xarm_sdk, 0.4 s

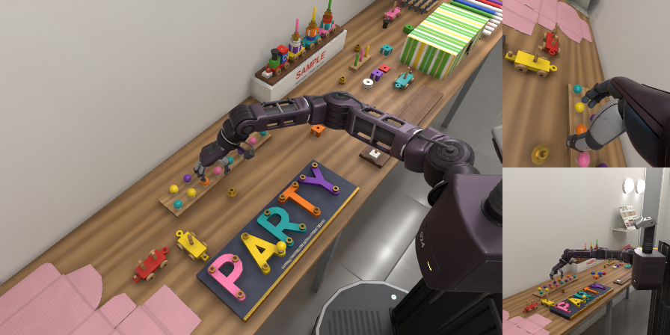R 616 -278 129, -2 0 -100, 96 30 -2, 54, tips 13 6 104, 20 72 106, 6 72 105, -8 34 55, -18 33 49. Base. Camera 486 366 994, 2 -61 -79, -100 -3 -1
arm.set_servo_cartesian([615.8, -277.6, 128.9, -178.8, -0.6, 107.2])
arm.set_gripper_position(564)
arm.move_thumb(12.9, 6.1, 104.3)
arm.move_index(20.2, 72.1, 105.6)
arm.move_middle(5.5, 72.2, 104.9)
arm.move_ring(-8.2, 33.7, 55.4)
arm.move_little(-18.1, 33.2, 49.5)
base.move(0.0, 0.0, 0.0)

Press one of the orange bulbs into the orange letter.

arm.set_servo_cartesian([658.9, -318.1, 89.4, -179.8, -0.1, 98.5])
arm.set_gripper_position(570)
arm.move_thumb(13.0, 6.1, 104.4)
arm.move_index(20.2, 72.3, 105.6)
arm.move_middle(5.6, 72.4, 105.0)
arm.move_ring(-8.2, 33.7, 54.7)
arm.move_little(-17.9, 33.3, 49.6)
base.move(0.0, -0.1, 0.0)
